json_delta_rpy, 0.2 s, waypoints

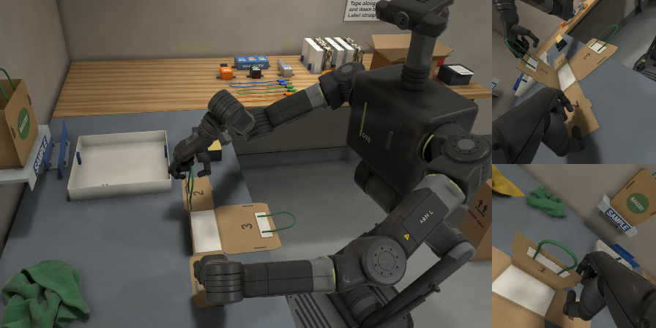R 577 -127 141, -6 2 -100, 98 -19 -6, 18, tips 16 24 107, 17 70 108, 6 43 74, -10 40 66, -22 39 60. L 599 156 28, 3 -11 -99, 20 98 -10, 18, tips 17 -24 106, 17 -70 108, 6 -44 74, -10 -40 66, -22 -39 59. Base. Camera 790 704 799, -33 -74 -58, -93 37 5

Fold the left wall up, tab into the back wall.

{"right": {"position": {"x": -0.9, "y": 0.5, "z": -5.1}, "rotation": {"roll": 0.1, "pitch": 0.6, "yaw": 0.1}, "thumb": {"thumb_x": 0.0, "thumb_y": -0.1, "thumb_z": 0.0}, "index": {"index_x": -0.6, "index_y": -0.8, "index_z": 0.1}, "middle": {"middle_x": -0.2, "middle_y": 0.5, "middle_z": 2.2}, "ring": {"ring_x": -0.6, "ring_y": 0.1, "ring_z": 0.0}, "little": {"little_x": 0.5, "little_y": -0.8, "little_z": -0.4}}, "left": {"position": {"x": 3.5, "y": 14.9, "z": -24.4}, "rotation": {"roll": -0.2, "pitch": 2.8, "yaw": 0.0}, "thumb": {"thumb_x": 0.1, "thumb_y": -0.7, "thumb_z": 0.2}, "index": {"index_x": -0.3, "index_y": 0.6, "index_z": -0.7}, "middle": {"middle_x": 0.0, "middle_y": 0.0, "middle_z": 0.1}, "ring": {"ring_x": 0.0, "ring_y": 0.0, "ring_z": 0.1}, "little": {"little_x": 0.1, "little_y": 0.0, "little_z": 0.0}}, "base": {"forward": 0.0, "left": -0.1, "turn_left": 0.0}}
